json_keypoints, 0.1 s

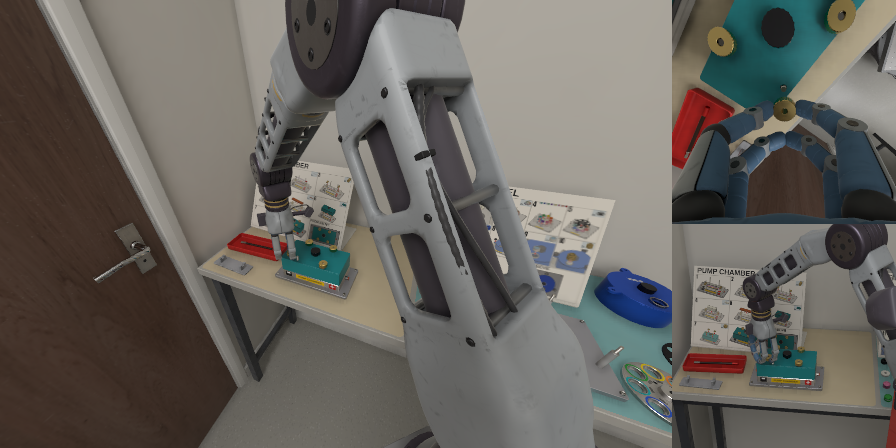R 821 144 118, 0 0 -100, -100 2 0, 19, tips 18 -17 147, 18 18 147, -18 7 143, -18 -5 142. Base. Head -18 33. Camera 297 162 541, 80 -26 -54, -31 -95 0
{"arm": {"points": [820.7, 144.3, 238.5, 840.8, 143.7, 118.6, 801.8, 144.5, 118.4], "thumb": [18.3, -16.5, 146.7], "index": [18.4, 18.5, 146.6], "middle": [-18.4, 6.9, 142.7], "ring": [-18.4, -4.6, 142.4]}, "base": [0.0, 0.0, 0.000], "head": [-0.319, 0.574]}

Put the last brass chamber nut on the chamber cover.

{"arm": {"points": [821.3, 132.0, 235.3, 833.7, 131.6, 115.3, 809.9, 132.1, 115.2], "thumb": [18.3, -2.0, 140.7], "index": [18.4, -3.0, 137.6], "middle": [-18.4, -1.8, 138.7], "ring": [-18.4, 3.4, 138.3]}, "head": [-0.316, 0.574]}
